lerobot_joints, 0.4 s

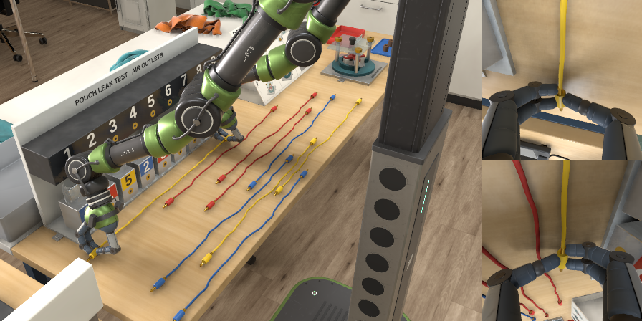R joints -23 23 46 -1 -105 30, 498 -96 14, 14 -31 -94, 99 1 14, 5, tips 0 -10 125, 12 12 130, -12 12 131. L joints 27 29 38 -26 -92 -12, 497 519 14, 12 31 -94, -99 -5 -14, 5, tips 0 10 125, 12 -12 130, -12 -13 131. Torso joints 827. Base. Camera -337 1098 971, 45 -68 -58, -85 -53 -2
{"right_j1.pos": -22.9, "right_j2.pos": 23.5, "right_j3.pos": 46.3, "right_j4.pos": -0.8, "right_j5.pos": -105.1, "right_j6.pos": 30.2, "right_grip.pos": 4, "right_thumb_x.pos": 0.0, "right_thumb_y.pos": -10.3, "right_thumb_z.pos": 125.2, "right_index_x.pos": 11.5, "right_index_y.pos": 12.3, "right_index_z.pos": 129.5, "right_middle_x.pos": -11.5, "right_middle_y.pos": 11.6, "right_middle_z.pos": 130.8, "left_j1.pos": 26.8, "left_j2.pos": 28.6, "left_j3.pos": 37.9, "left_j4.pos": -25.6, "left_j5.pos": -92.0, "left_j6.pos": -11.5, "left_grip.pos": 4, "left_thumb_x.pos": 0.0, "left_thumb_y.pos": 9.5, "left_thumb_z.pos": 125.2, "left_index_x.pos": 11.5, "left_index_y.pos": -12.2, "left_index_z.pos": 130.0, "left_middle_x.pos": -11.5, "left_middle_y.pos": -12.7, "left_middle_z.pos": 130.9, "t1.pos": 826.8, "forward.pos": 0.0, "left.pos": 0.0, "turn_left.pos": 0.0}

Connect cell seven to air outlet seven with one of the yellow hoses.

{"right_j1.pos": -24.3, "right_j2.pos": 6.0, "right_j3.pos": 84.0, "right_j4.pos": -3.6, "right_j5.pos": -113.1, "right_j6.pos": 24.5, "right_grip.pos": 0, "right_thumb_x.pos": 0.0, "right_thumb_y.pos": 9.7, "right_thumb_z.pos": 110.2, "right_index_x.pos": 11.5, "right_index_y.pos": -7.6, "right_index_z.pos": 118.0, "right_middle_x.pos": -11.5, "right_middle_y.pos": -8.4, "right_middle_z.pos": 116.9, "left_j1.pos": 26.8, "left_j2.pos": 16.7, "left_j3.pos": 68.7, "left_j4.pos": -28.9, "left_j5.pos": -105.9, "left_j6.pos": -25.2, "left_grip.pos": 0, "left_thumb_x.pos": 0.0, "left_thumb_y.pos": -10.4, "left_thumb_z.pos": 109.8, "left_index_x.pos": 11.5, "left_index_y.pos": 7.3, "left_index_z.pos": 117.5, "left_middle_x.pos": -11.5, "left_middle_y.pos": 7.9, "left_middle_z.pos": 117.0, "t1.pos": 827.1, "forward.pos": 0.0, "left.pos": 0.0, "turn_left.pos": 0.0}
